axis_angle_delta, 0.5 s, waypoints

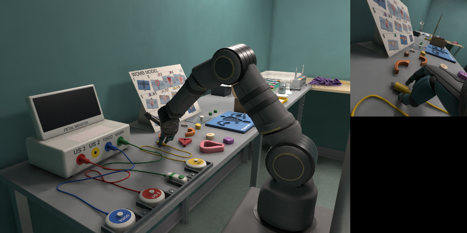R 553 -192 14, 50 -3 -87, -6 -100 0, 14, tips 13 21 104, 13 59 105, 5 37 62. Base. Camera -9 642 431, 50 -82 -29, -85 -52 0

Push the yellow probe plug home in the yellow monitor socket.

position: 0.0 0.0 0.0; gripper: 0.2; thumb: 0.0 0.6 0.1; index: 0.0 -1.0 0.0; middle: 0.0 0.0 0.0
base: 0.0 0.0 0.0
